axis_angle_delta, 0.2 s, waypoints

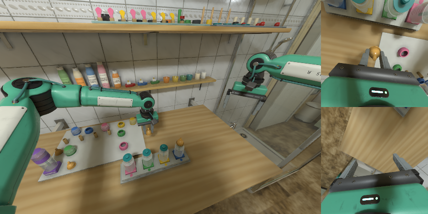R 581 -364 1168, 0 0 -100, 47 88 0, 110. L 589 84 994, 1 1 -100, -31 95 0, 31. Base. Camera 145 1 1459, 83 2 -55, 3 -100 0

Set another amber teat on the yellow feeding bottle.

right position: 0.0 0.0 0.0; rotation: -0.94 -0.33 0.07 0.1
left position: -3.4 -3.0 2.1; rotation: -0.17 0.97 -0.18 0.3; gripper: 2.1
base: 0.0 0.0 0.0
